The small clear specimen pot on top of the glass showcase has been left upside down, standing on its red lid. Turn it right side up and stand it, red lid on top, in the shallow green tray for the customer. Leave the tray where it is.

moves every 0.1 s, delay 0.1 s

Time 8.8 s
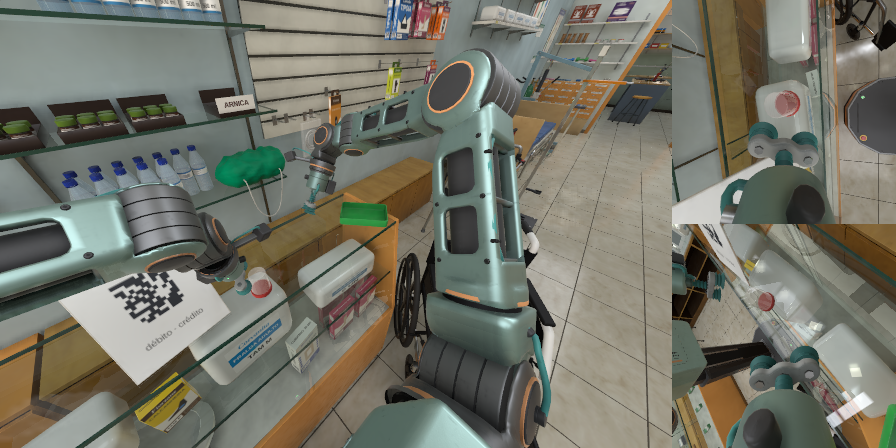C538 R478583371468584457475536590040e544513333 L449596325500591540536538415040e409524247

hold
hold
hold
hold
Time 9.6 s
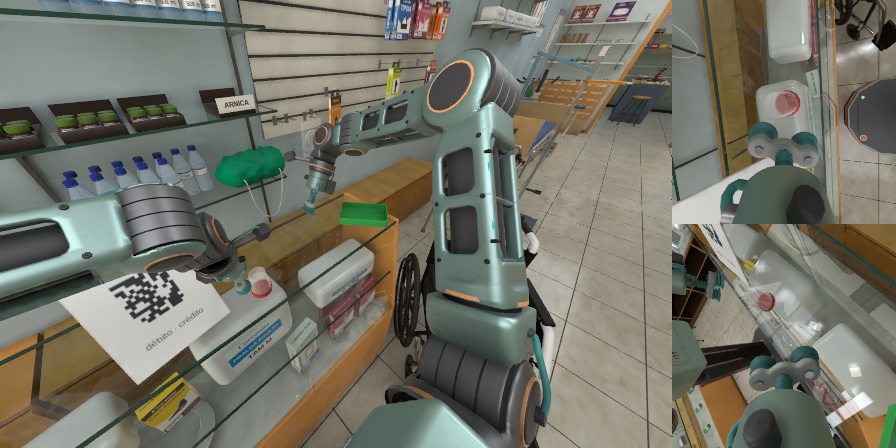C538 R478583371468584457475536590040e543512332 L449596325500591540536538415040e408524246

hold
L504504505494500499500
L508509511487500499500
L510512512484500499500
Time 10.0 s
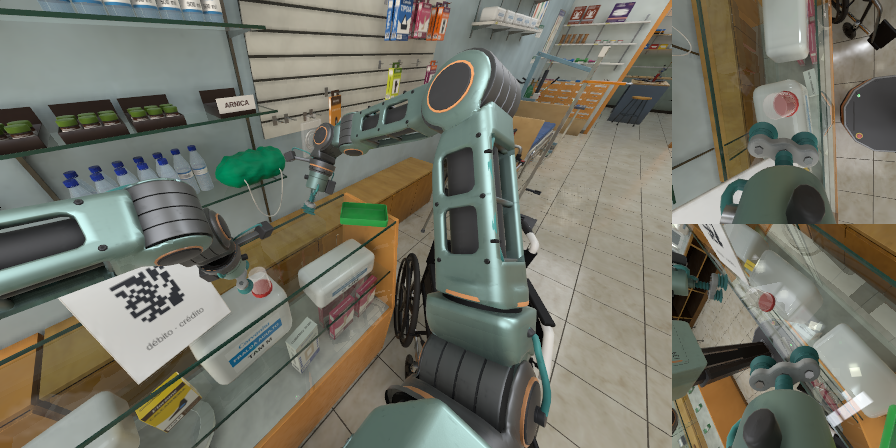C538 R478583371468584457475536590040e544512333 L450598327501595532536529412040e414526251

L509512511484500499500
L507513508485501499500
L505514506486500499460e531517522
L503515503491500499500e518517516
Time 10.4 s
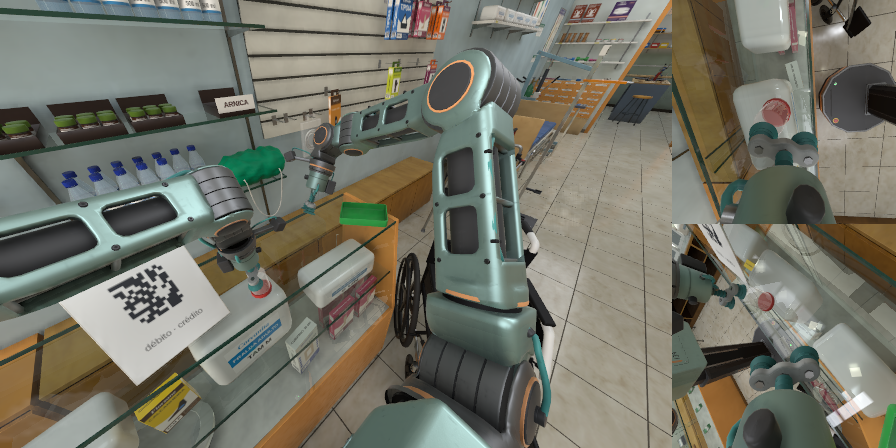C538 R478583371468584457475536590040e543512332 L453603330502599512536510407040e424529258

L501515501
L500511499
L499504499501500500500
L499497498505500496500
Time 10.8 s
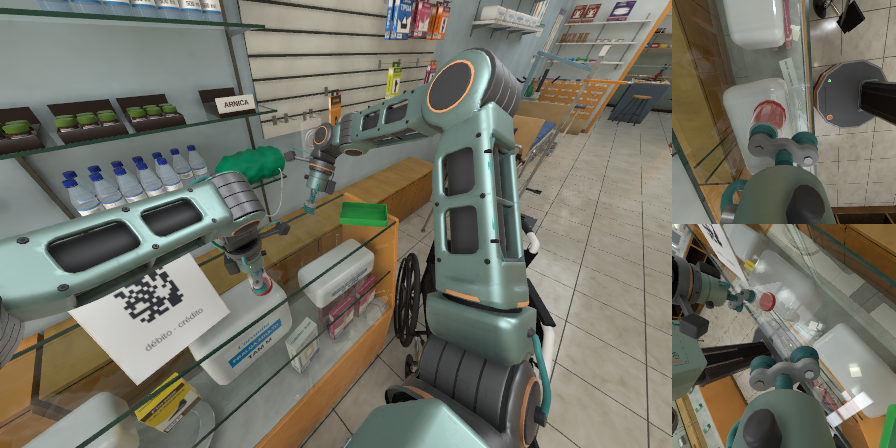C538 R478583371468584457475536590040e543512332 L454607331502600508536507407000e428534262

L498489497510500493500
L497483497512501491500
R498499498499500500500 L498481496513501490500
R498496494495499504500 L500483496513501490500
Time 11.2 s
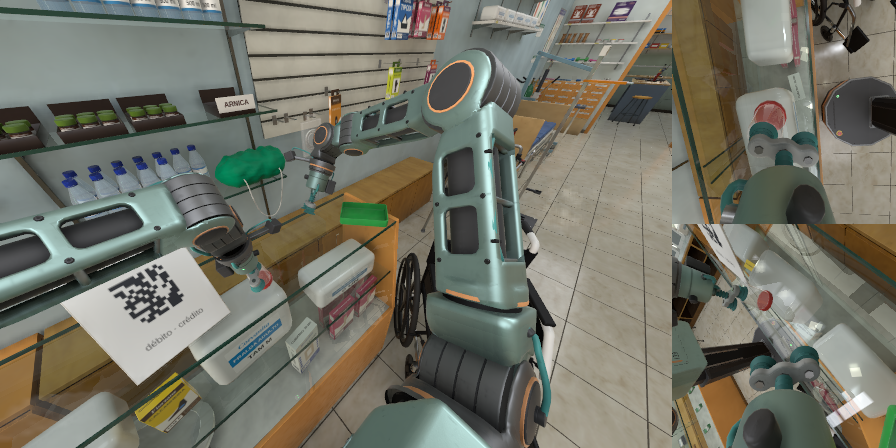C538 R478583371468584456475537589040e544513333 L453601330512595529537522410000e411532254

R497494491491498508500 L501485496513501490500
R495494491489498509500 L501487498513501490500
R495495490488497509500 L500488498514501490500
R494495489488497510500 L499490497514502490500
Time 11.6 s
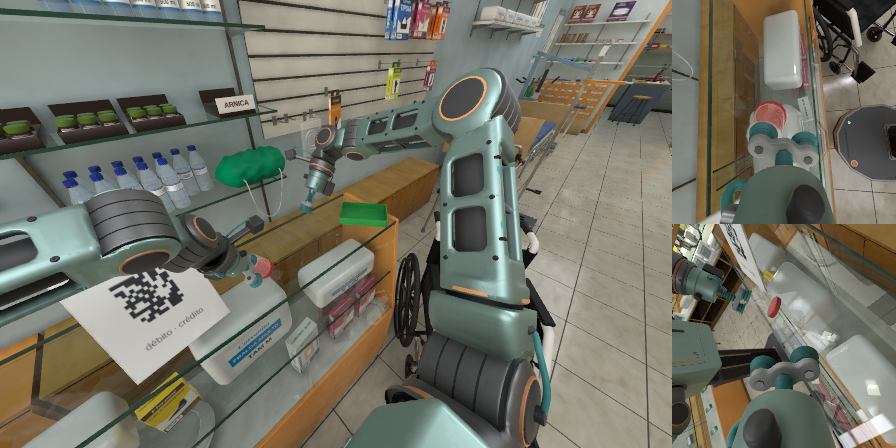C538 R476580367461574445468545583040e550518337 L453595329523585548541536416000e399534247

R494494488488497510500 L499490496513502490500
R494494489489497510500 L500491496513502490500
R495495489489498510500 L501491497513502491500e474523484
R495496489488498510500 L501492497513502491500
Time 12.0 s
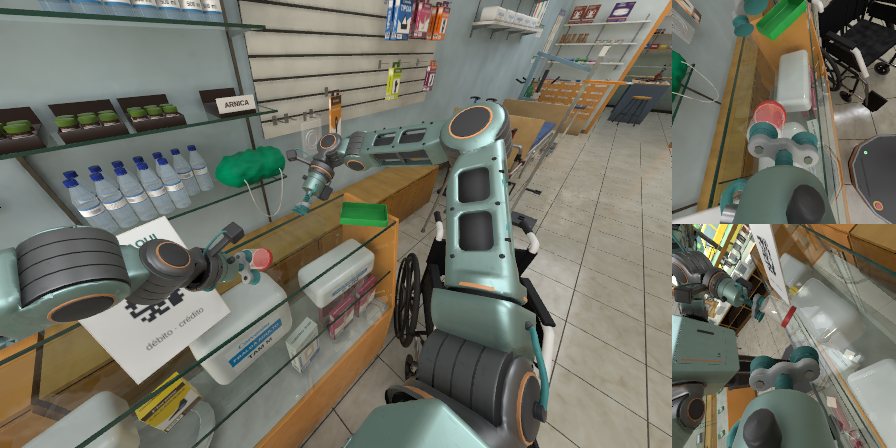C538 R474578362454557432457552573040e558529344 L453590327534567566547549427000e386541238

R494497489488497509500 L500493497514502491500
R494497489488497509500 L500494497514503491500
R494497489488498510500 L500494497514503491500
R495497489488498510500 L501494497514503491500
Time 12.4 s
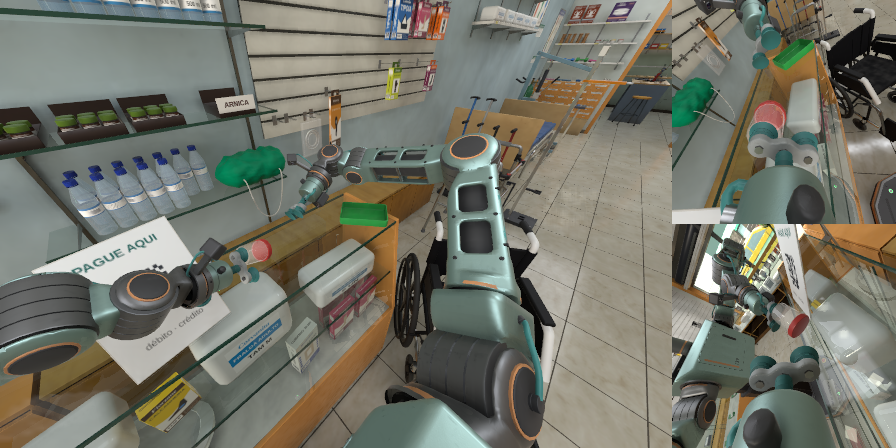C538 R471576357450535421445558560040e565547351 L453587326542541581554560441000e375555231

R495498488488497510500 L501495497514503491500
R494499488488497510500 L501496497514503491500
R494499488488498510500 L501495497514503491500
R494500488488498510500 L501495497514503491500
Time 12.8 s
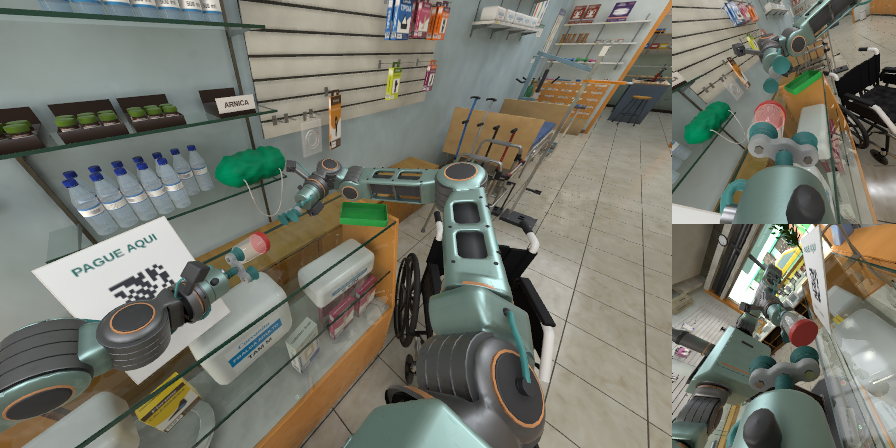C538 R469575352450516415436559549040e565558354 L453584325546519587562564454000e370567227

R495500489490498509500 L502496497513503493500e497541494
R497500493493498506500 L501498499508502496500e499526497
Re496509502 L501500500503502498500
L502500500500503500500
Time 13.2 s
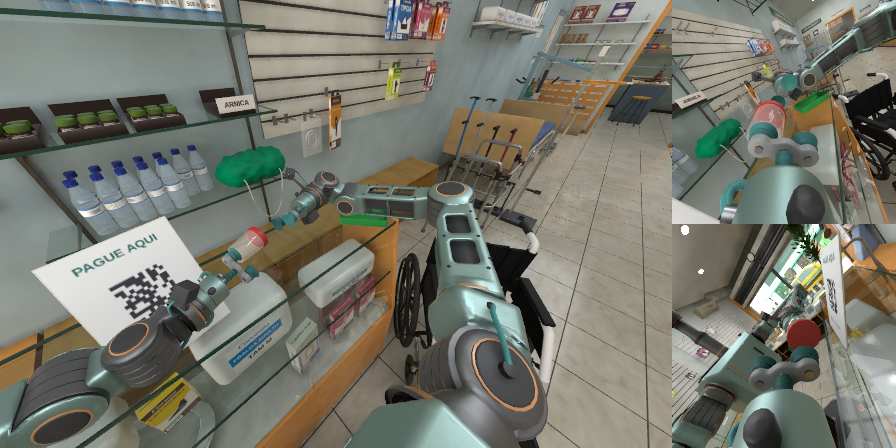C538 R467575348452501412428557540040e565570357 L453582324546499589568564465000e369582225

hold
L501501500497504502500
hold
hold
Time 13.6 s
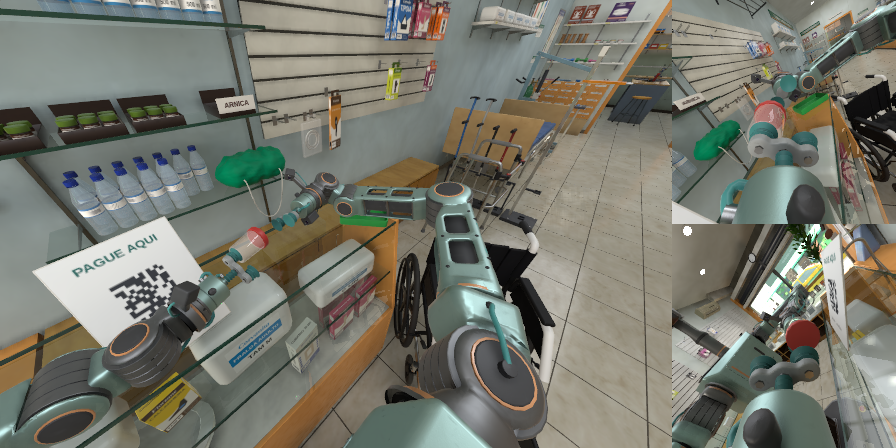C538 R467575348452500412428557540040e564571357 L453583324547499588567564464000e369583225

L501500500498503501500
hold
R501500500
hold
R501501501
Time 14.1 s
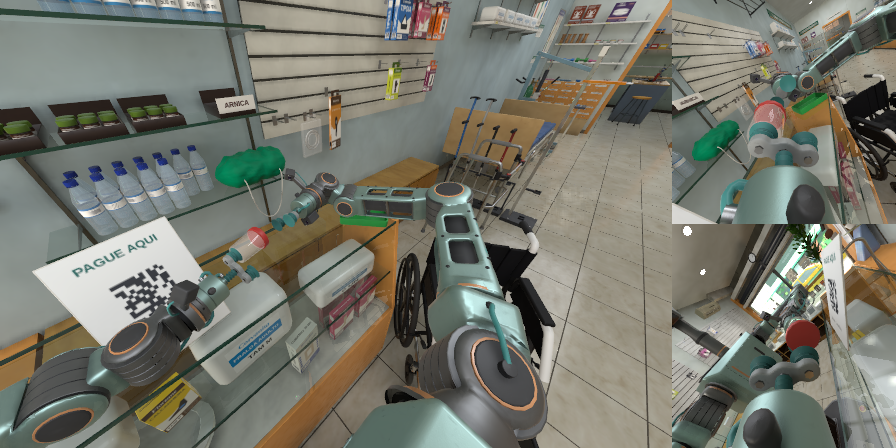C538 R467575348452500412428557540040e564571357 L453583324548500588567564463000e369583225

hold
hold
L500500500498503501500
R495500495
R487501486
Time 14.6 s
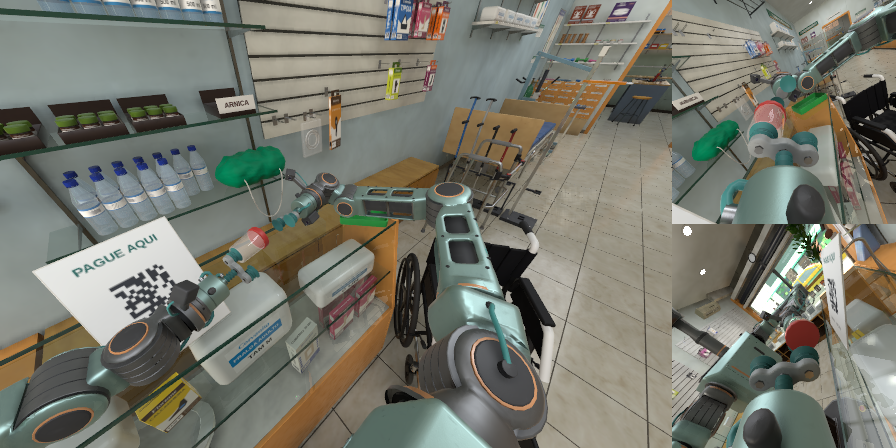C538 R467576349452500412428557539040e564571357 L453583324548500588567564463000e369583225

R483501480500500500460
R485500481
R489500485
R493500489
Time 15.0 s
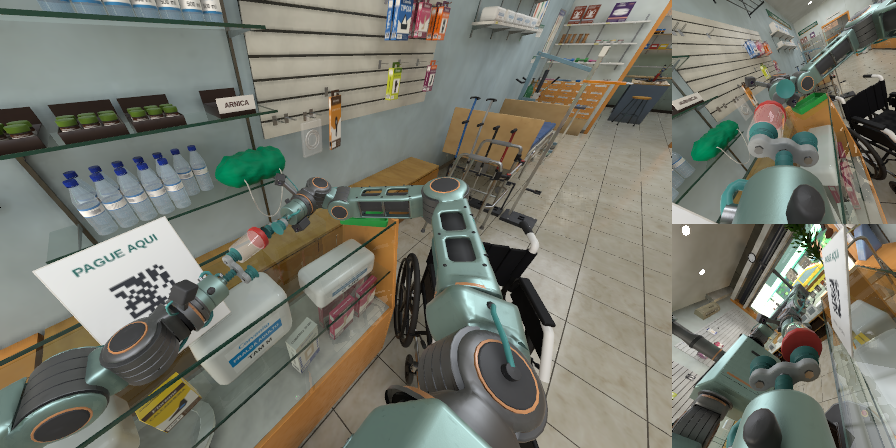C538 R460576341452500412428557539000e560567357 L453583324548500587567564463000e369583225

R497500493
hold
hold
hold
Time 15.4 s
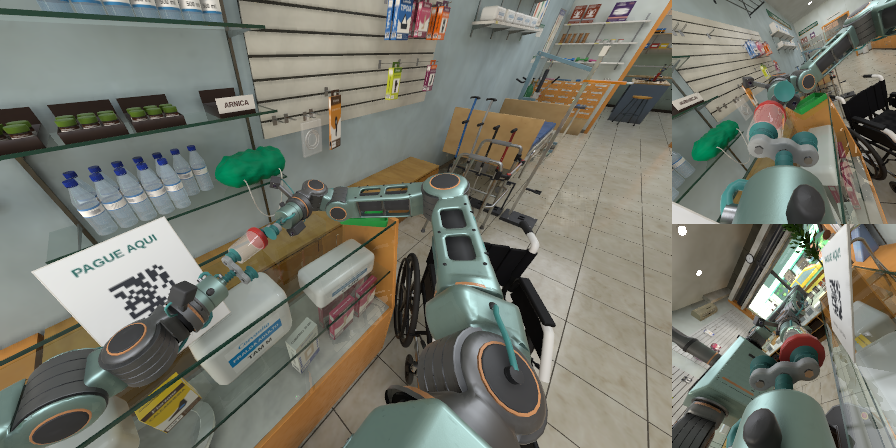C538 R459576338451501413429557541000e560566357 L453583323548500588567564463000e368583224

L501500501500500500530
hold
hold
hold
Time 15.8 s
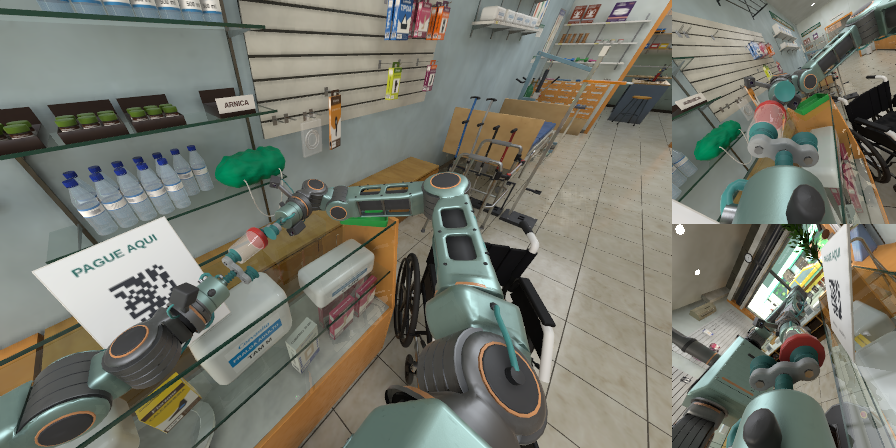C538 R459576338451502413429557541000e561565357 L453583323547498588568564465000e369584224

hold
hold
R500500499 L499500497499500501500
R507500505502499499500 L495500490496499503500
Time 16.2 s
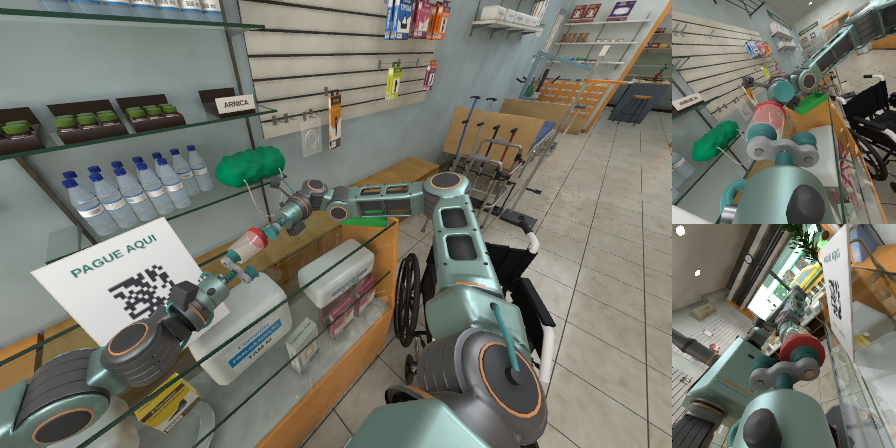C538 R459576338450502413429557542000e561565357 L453583323548500588567564463040e368583224

R514501513507500498500 L491500483493498506500
R521501519512500497500 L490500480491498508500
R526501524515500495500 L490500481490497509500
R528502527515500494500 L490501484490496509500
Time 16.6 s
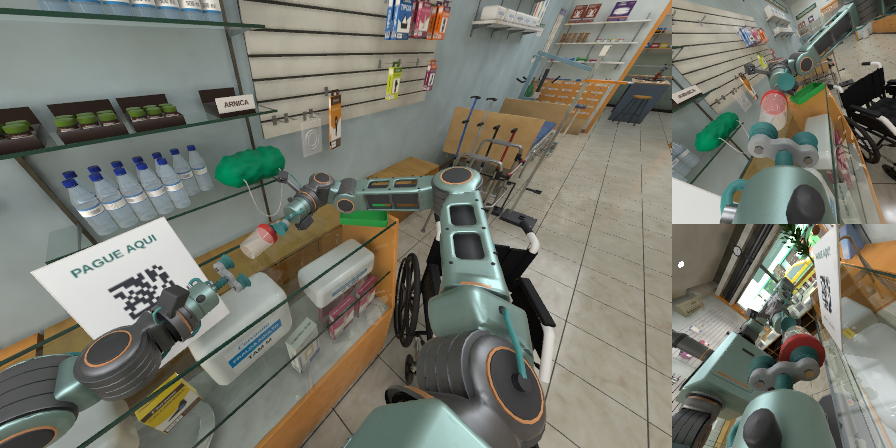C538 R466577346448516416433554552000e567556353 L449583317545514588562566458040e366570218

R528504527515500494500 L491501486490496510500
R528504528516500494500 L492501488490496510500
R529504528516500494500 L493501488489496510500
R529505528516500494500 L494500488489497510500e509466499
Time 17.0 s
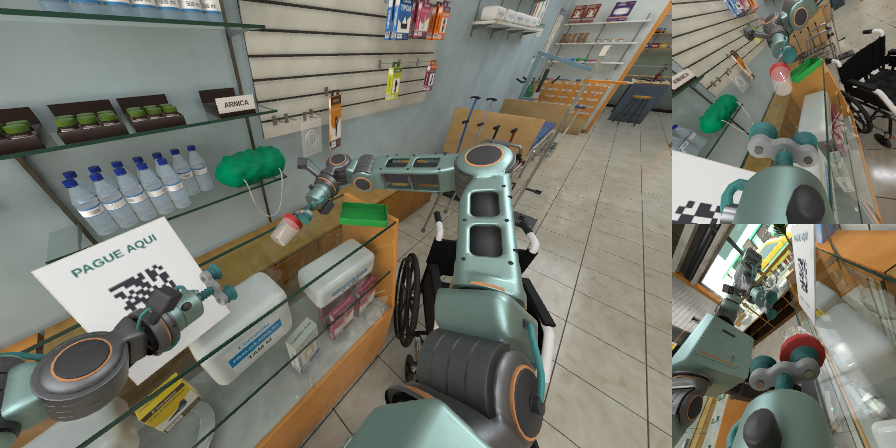C538 R477578356447537424440546565000e571545348 L446584312538530588556568453040e367559215

R529506528516501494500 L494500489490497509500e511468500
R529506528516501493500 L494501491490496509500e513467502
R529506528516500493500 L494501491490496510500e516467504
R529507529516500493500 L494500491490496510500e517468503
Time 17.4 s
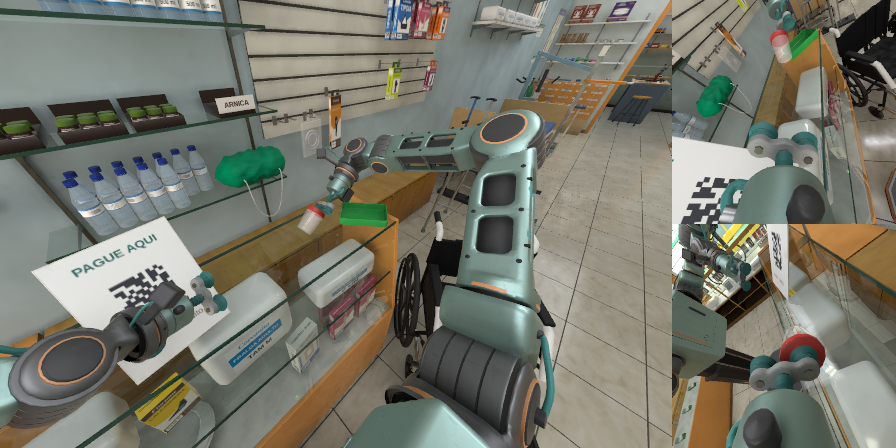C538 R490581369447559439447533578000e570530340 L444585307528548583549568445040e371545215

R529508528515501493500 L495500492489496510500e518470505
R529509528515501493500 L495501492489496510500
R529509529515501493500e478482492 L496501493490496510500
R529509529515501492500e477485494 L496501493490496510500
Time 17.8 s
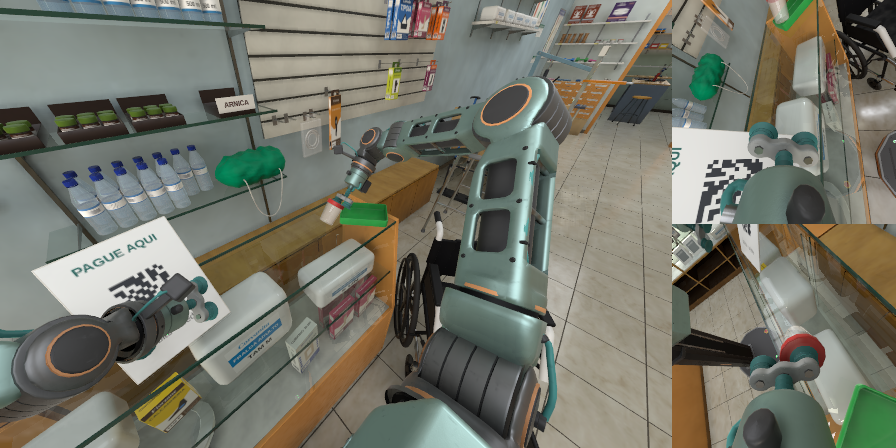C538 R503584382450576459453516587000e565519334 L441585304516563576542566437040e378532217

R529510529515501492500e480489495 L495500493490496510500
R529511529515501493500e483493497 L496500493490496510500
R529511529515502493500 L497500493490496509500
R530511529515502493500 L497500493490496509500
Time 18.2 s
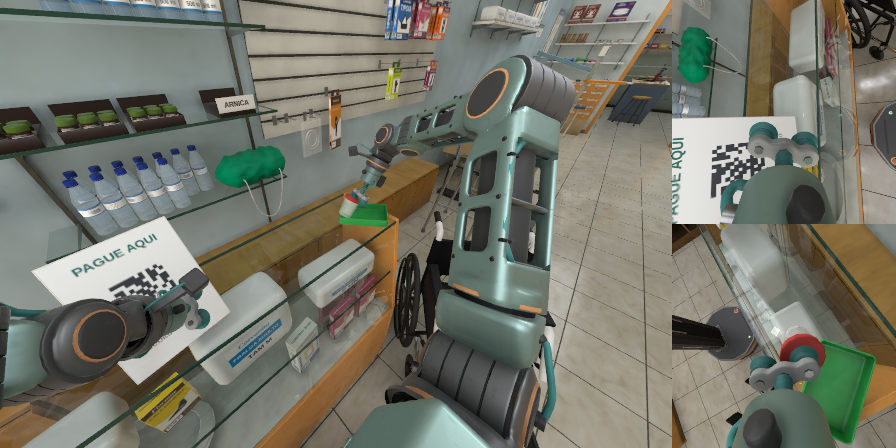C538 R516588395457588482457498590000e558513331 L439585301501575566536562430040e387522220

R530512528515502493500 L496500494490496510500
R526511525513502493500 L496501494490496510500
R521509521510501494500 L497501494490496509500
R512506513506500495500 L499500496494498506500
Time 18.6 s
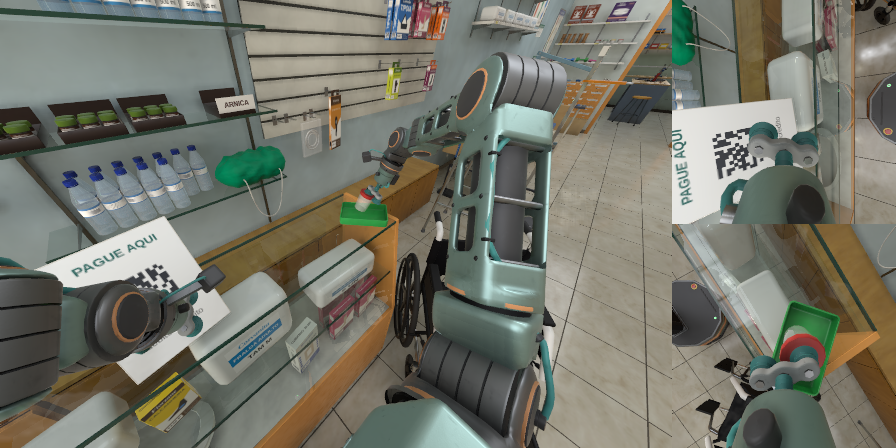C538 R528593407464593506461479589000e554512331 L438586298486583554532556423040e397515223

R505503505501500497500
L499500500
hold
L500500500
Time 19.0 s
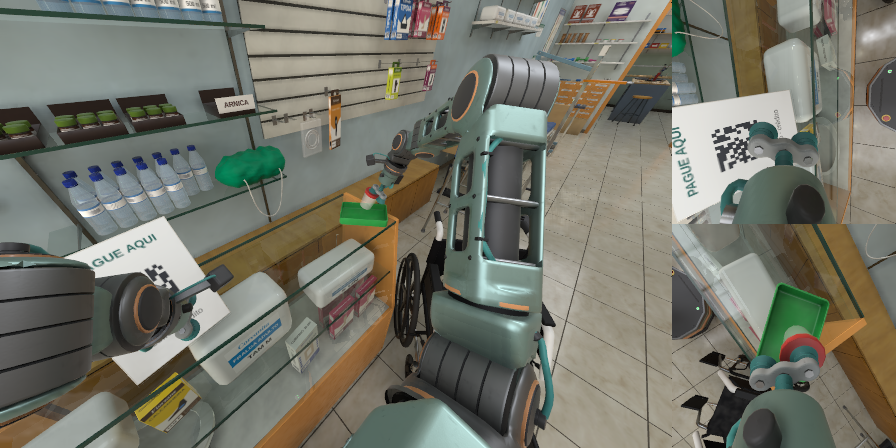C538 R532594411467593513461474588000e553512331 L437586297481585550530553421040e401512225

hold
hold
hold
hold
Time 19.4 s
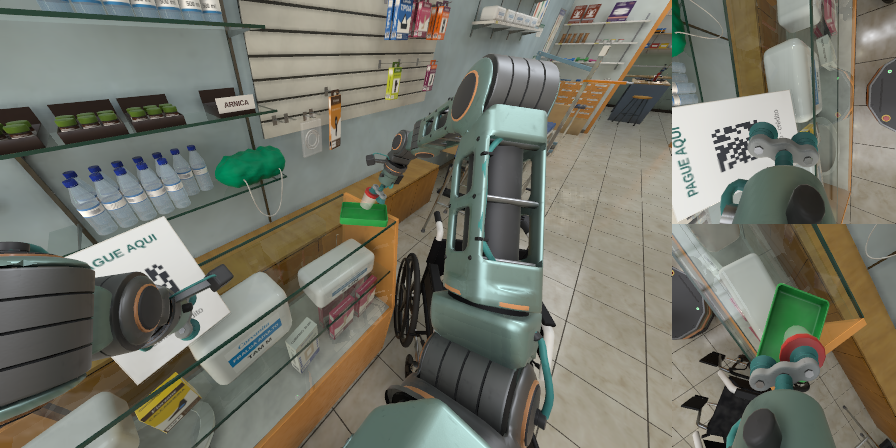C538 R532594411467593513461474588000e553512331 L437586297481585550530553421040e400512225

R499500499
hold
hold
R496504501496499493500
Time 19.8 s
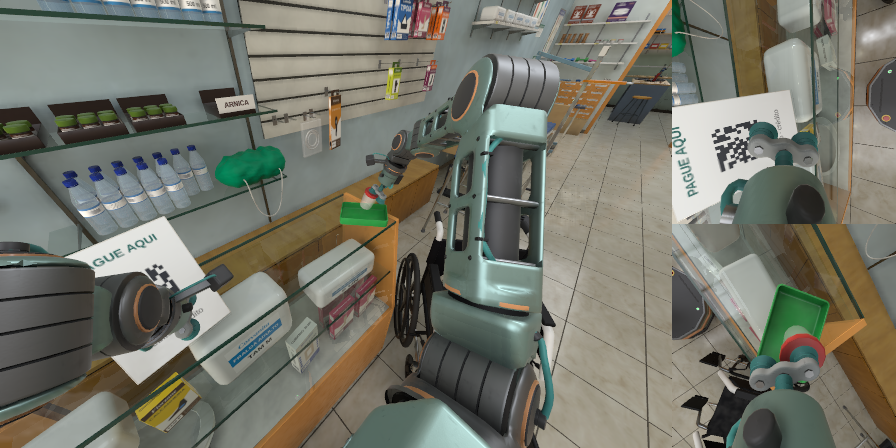C538 R531594410467593513461474588000e553512331 L437586297481585550530553421040e401512225

R492508503493499486500
R489511504492499483500
R489511503493500483500
R491511502493500484500
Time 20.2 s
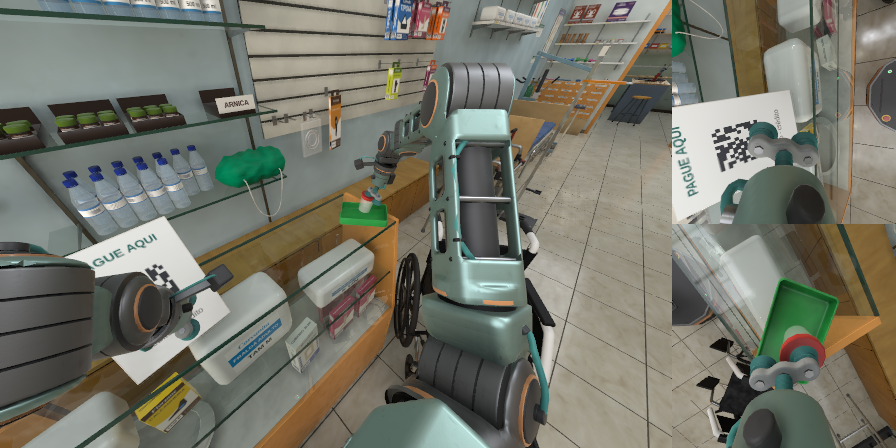C538 R528598412483598507457486589000e543514334 L438586297481585550530553421040e401512225

R493511502493499485500
R496512501494500490500
R499511500
R501507500
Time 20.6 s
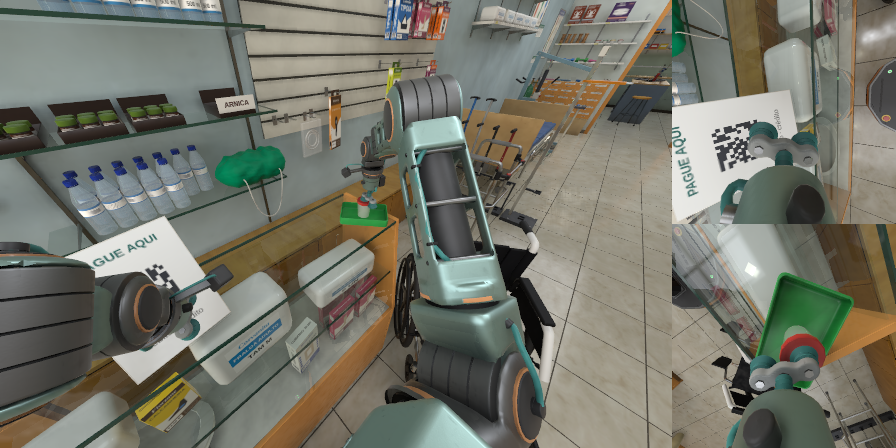C538 R525603413499600502456498590000e530518337 L438586297481585550530553421040e401512225

hold
hold
hold
R500501499497500499530
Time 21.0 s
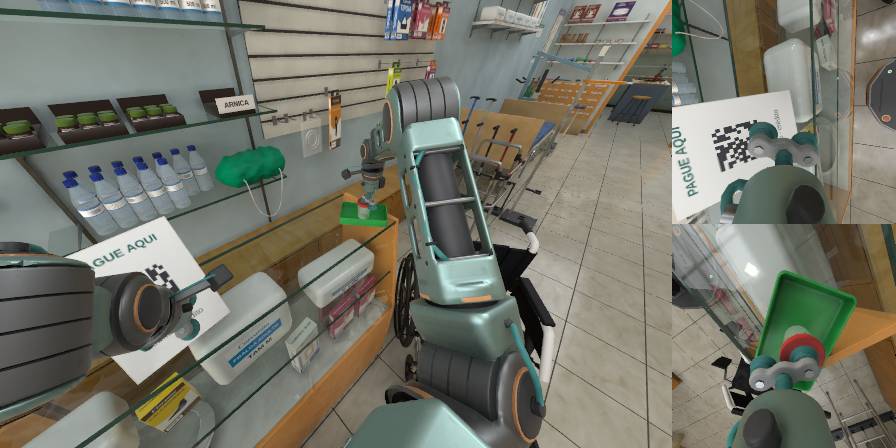C538 R525604413499600502456497590000e529519338 L437586297481585550530553421040e401512225

hold
hold
hold
R500498500499499499500
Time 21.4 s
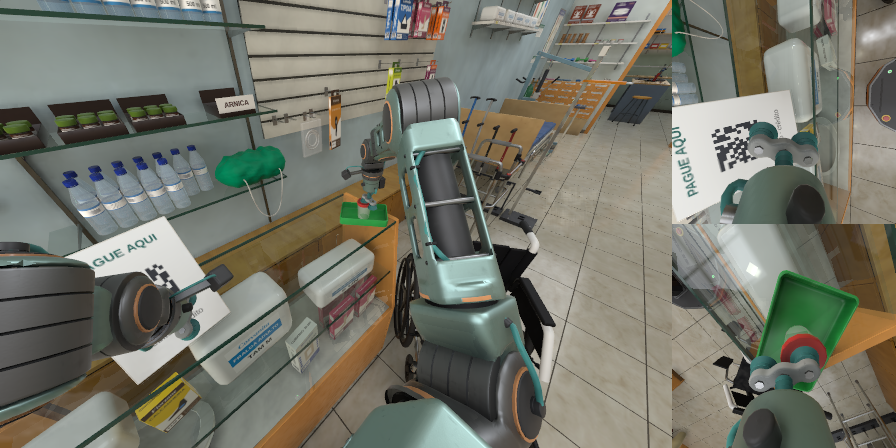C538 R525604412499600501456499590040e529519338 L437586297481585550530553421040e400512225

R499487500501499499500
R499476500504500500500
R500468499509501501500
R500465498514500502500
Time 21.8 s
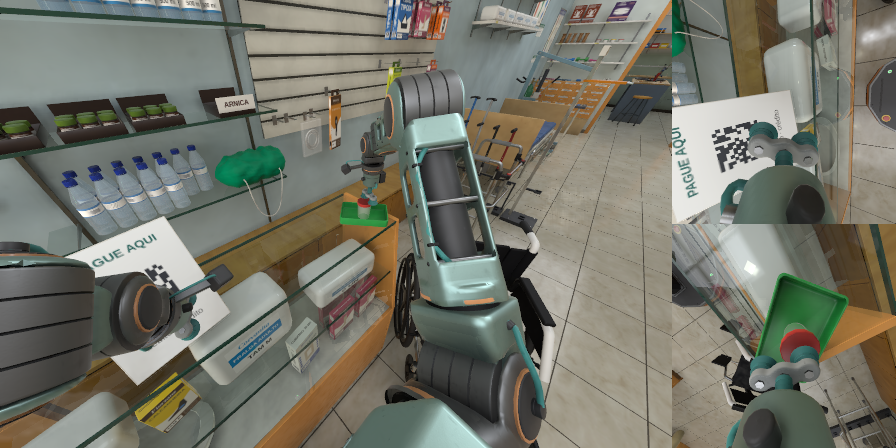C538 R525598412500600505456495590040e529516336 L437586297481585550530553421040e401512224

R500469498517500502500e494475471
R500475499518500502500
R499480499518500502500
R500484499517500502500
